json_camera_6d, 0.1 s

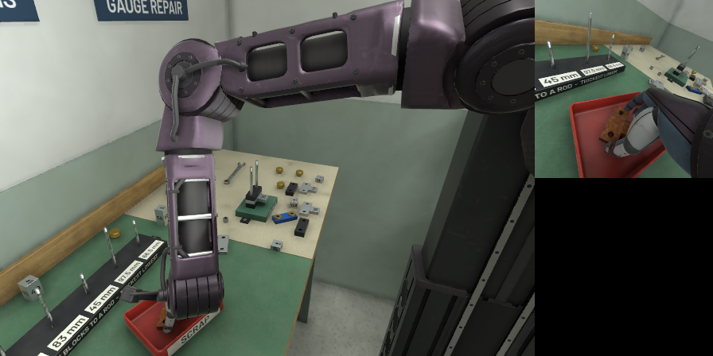R -172 241 554, -36 83 43, -3 -47 88, 38, tips 13 5 105, 13 74 105, 5 38 53, -9 35 47, -18 35 42. Base. Camera 1344, 2 -88 -47
{"arm": {"position": [-0.172, 0.241, 0.554], "rotation": [-0.932, -0.304, -0.196, -0.032, -0.471, 0.882], "gripper": 0.038, "thumb": [0.013, 0.005, 0.105], "index": [0.013, 0.074, 0.105], "middle": [0.005, 0.038, 0.053], "ring": [-0.009, 0.035, 0.047], "little": [-0.018, 0.035, 0.042]}, "base": [0.000, 0.000, 0.000]}

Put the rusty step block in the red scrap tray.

{"arm": {"position": [-0.172, 0.240, 0.554], "rotation": [-0.932, -0.305, -0.197, -0.032, -0.470, 0.882], "gripper": 0.023, "thumb": [0.014, 0.013, 0.105], "index": [0.014, 0.066, 0.105], "middle": [0.005, 0.038, 0.053], "ring": [-0.009, 0.035, 0.047], "little": [-0.018, 0.035, 0.043]}, "base": [0.000, 0.000, 0.000]}
